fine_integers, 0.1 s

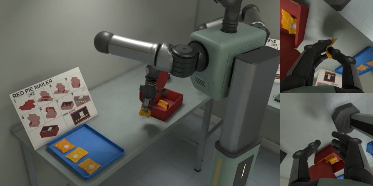R 419 -256 134, -13 10 -99, -97 21 15, 30, tips 0 -25 145, 23 23 147, 0 23 146, -23 23 147. L 354 184 122, 5 9 -99, -65 76 3, 1, tips 0 13 143, 23 5 144, 0 -5 148, -23 2 144. Base. Camera -718 1028 1051, 69 -51 -52, -58 -81 2
41905,-25590,13360,19340,-24117,-2492,3009,0,-2513,14504,2303,2313,14671,0,2267,14646,-2303,2286,14692,35437,18395,12223,-10557,28726,956,67,0,1296,14340,2303,466,14436,0,-540,14763,-2303,175,14426,0,0,0

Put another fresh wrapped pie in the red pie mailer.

41886,-25712,13348,19337,-24120,-2510,3012,0,-2568,14516,2303,2317,14675,0,2289,14682,-2303,2238,14649,36768,12630,13039,-8051,29260,742,0,0,646,14074,2303,449,14449,0,290,14389,-2303,180,14406,5,-3,3
